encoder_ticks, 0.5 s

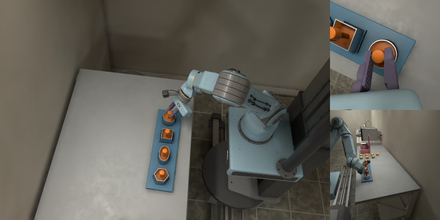R joints -39 39 -63 142 88 72 20, 468 3 83, 52 32 -79, 54 -84 1, 18. Torso joints 466. Base. Camera 498 733 1276, -1 -52 -85, -99 -8 6
1609,2496,1331,3667,3048,2862,2277,18,466,0,0,2048

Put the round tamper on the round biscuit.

1618,2507,1342,3670,3059,2872,2260,9,466,0,0,2048
